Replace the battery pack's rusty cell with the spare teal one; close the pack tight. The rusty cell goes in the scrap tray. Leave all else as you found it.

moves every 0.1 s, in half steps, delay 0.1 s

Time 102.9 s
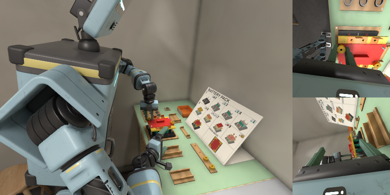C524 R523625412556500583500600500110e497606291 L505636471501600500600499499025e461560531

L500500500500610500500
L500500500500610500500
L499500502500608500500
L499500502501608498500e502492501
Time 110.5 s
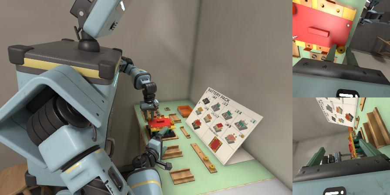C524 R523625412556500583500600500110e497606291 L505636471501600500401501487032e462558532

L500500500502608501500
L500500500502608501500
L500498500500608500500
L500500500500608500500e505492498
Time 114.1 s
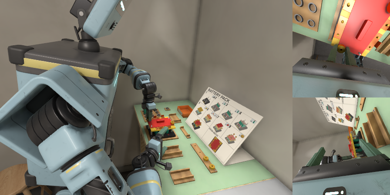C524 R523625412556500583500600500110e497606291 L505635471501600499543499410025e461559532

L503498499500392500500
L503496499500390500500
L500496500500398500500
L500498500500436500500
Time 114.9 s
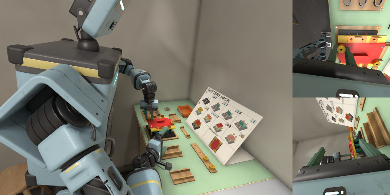C524 R523625412556500583500600500110e497606291 L505635471501600500600499498025e461560531

L500496500500590500500
L499496502501606498500e502490501
L499496502501606498500
L500496500500608500500
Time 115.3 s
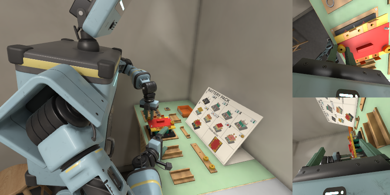C524 R523625412556500583500600500110e497606291 L505634471501600500585499447025e461559532

L500496500500608500500
L502498501500608500500
L502498501500608500500
L500496500500606500500
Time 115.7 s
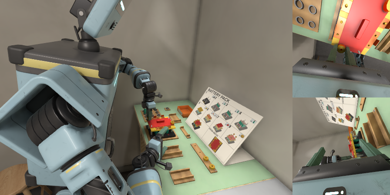C524 R523625412556500583500600500110e497606291 L505634471501600500520499402025e461558532

L500496500500608500500e504490500
L500496500500608500500
L500496500500608500500
L500496500500608500500
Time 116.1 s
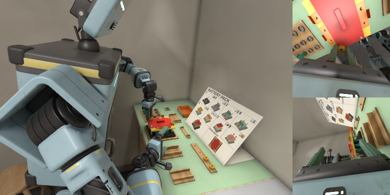C524 R523625412556500583500600500110e497606291 L505633471501600500443500418025e461557532

L500494500500600500500
L507482495500572500500
L518472487500542500500
L538478470500532500500
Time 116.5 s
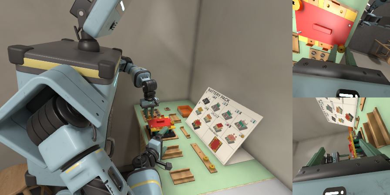C524 R523625412556500583500600500110e497606291 L505631471501600499404501474025e462557532

L558492454500534500500e580508472
L570498444502536501500
L573498443500538500500
L571498442499538497500
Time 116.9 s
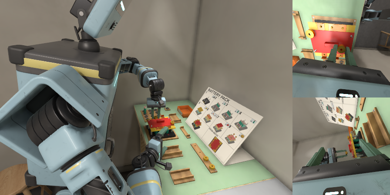C524 R523625412556500583500600500110e497606291 L517628462500600500400500500025e477558526

L571500442501538498500
L571500442500538500500
L573502443500538500500
L570508444500538500500
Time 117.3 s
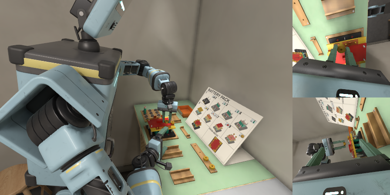C524 R523625412556500583500600500110e497606291 L532628449500600500404500528025e494561515

L567516445498538499500
L567524445499538497500e551506437
L566530447501538498500
L568532448501538498500
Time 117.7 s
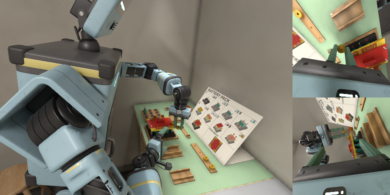C524 R523625412556500583500600500110e497606291 L547631437500600500416500555025e507562502

L566536447498536499500
L565536448498538499500
L564536450501538498500
L562538451501538498500
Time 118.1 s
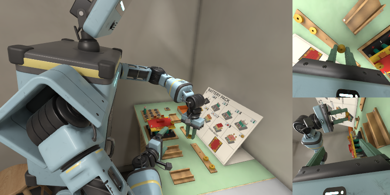C524 R523625412556500583500600500110e497606291 L562638425500600500435500576025e516566485

L552542457500536500500
L534550475498532499500
L514552491499526497500
L504544500501514498500
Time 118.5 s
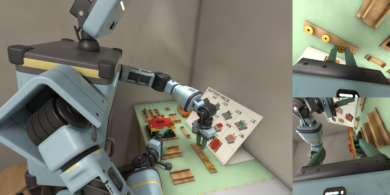C524 R523625412556500583500600500110e497606291 L573647416500600500458500591025e520571469

L502528501
L500514500
hold
hold
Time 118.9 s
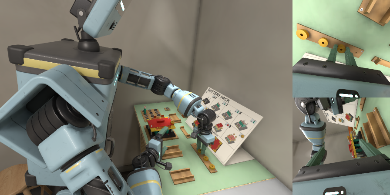C524 R523625412556500583500600500110e497606291 L574654416501600500464500593025e519574466

hold
L500500500500500500510
hold
hold
hold
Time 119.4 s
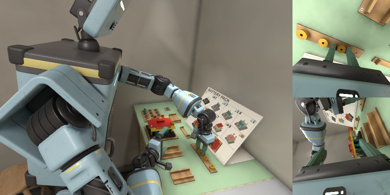C524 R523625412556500583500600500110e497606291 L574654416501600500464500593035e519574466

L499486502500504500500
L498462504500512500500
L488442519500522500500
L469438542500528500500
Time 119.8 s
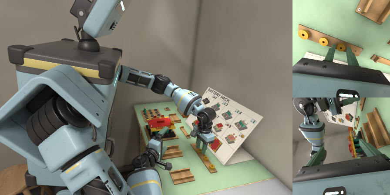C524 R523625412556500583500600500110e497606291 L573650417501600500468500595035e520572468

L452444565500530500500
L445452575499532502500
L443456579499532502500
L443458579499530502500
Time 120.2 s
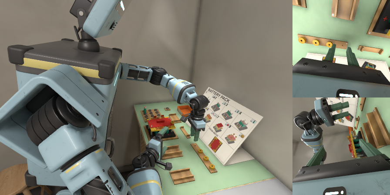C524 R523625412556500583500600500110e497606291 L564638429502600500490500599035e516564486

L442462580502530501500
L439468581502532501500
L438478585501532503500
L438490585499532502500
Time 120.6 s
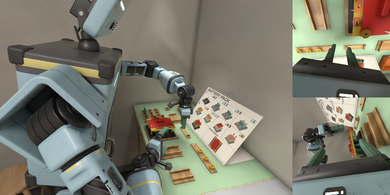C524 R523625412556500583500600500110e497606291 L552630446502600500513500599035e504558506

L451508567499532502500
L472526540502534501500
L489536517502532501500
L498534504500524500500
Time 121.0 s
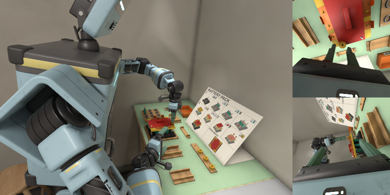C524 R523625412556500583500600500110e497606291 L542631460502600500537499593035e492557517

L500524500500516500500
hold
hold
hold
